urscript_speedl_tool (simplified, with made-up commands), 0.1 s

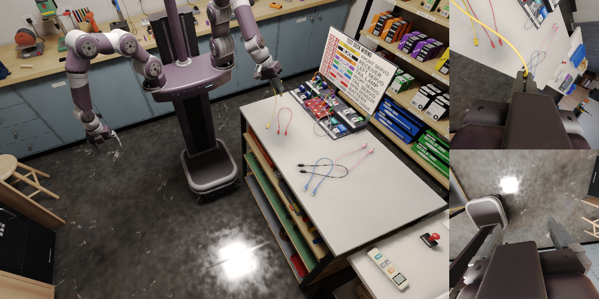R -636 857 739, 0 100 0, -93 0 -36, 94. L 192 674 871, 49 84 -25, 64 -54 -56, 8. Base. Camera 978, -6 78 63, 100 8 0

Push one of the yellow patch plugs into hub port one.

right: speedl(in_tool([0.000, 0.000, 0.000, 0.00, 0.00, 0.00]), a=5)
right: rq_move(0)
left: speedl(in_tool([0.036, 0.166, -0.179, -0.14, 0.35, 0.50]), a=5)
left: rq_move(255)
set_base([0.000, 0.000, 0.00])
